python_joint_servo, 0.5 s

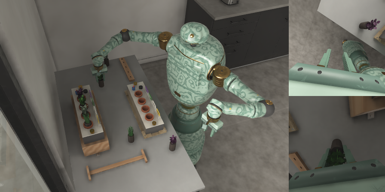R joints 82 67 -83 83 -126 100 -85, 486 -471 104, 0 -1 -100, 94 -35 0, 39. L joints 82 90 -62 126 144 -127 -100, 330 408 242, -1 1 -100, -5 -100 0, 38. Torso joints 354. Base. Camera 1163 839 1438, -44 -53 -72, -77 64 0
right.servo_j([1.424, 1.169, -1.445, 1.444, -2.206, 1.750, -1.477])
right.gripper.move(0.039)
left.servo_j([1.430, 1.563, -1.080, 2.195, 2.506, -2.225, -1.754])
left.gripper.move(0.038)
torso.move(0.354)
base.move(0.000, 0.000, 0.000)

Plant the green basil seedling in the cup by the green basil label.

right.servo_j([1.491, 1.152, -1.422, 1.814, -2.272, 1.918, -1.176])
right.gripper.move(0.029)
left.servo_j([1.430, 1.564, -1.080, 2.195, 2.506, -2.224, -1.755])
